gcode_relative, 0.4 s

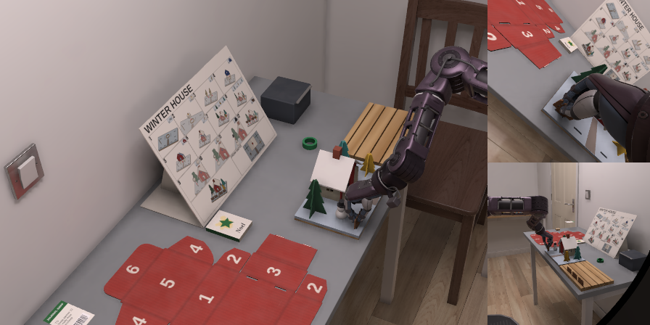R 482 -17 51, 1 0 -100, 99 10 1, 0, tips 12 33 105, 20 45 105, 5 43 105, -9 36 47, -18 35 43. Base. Camera 95 1184 1242, 39 -67 -63, -88 -46 -5

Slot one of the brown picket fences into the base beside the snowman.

G91 G1 X0.3 Y0.0 Z-4.7
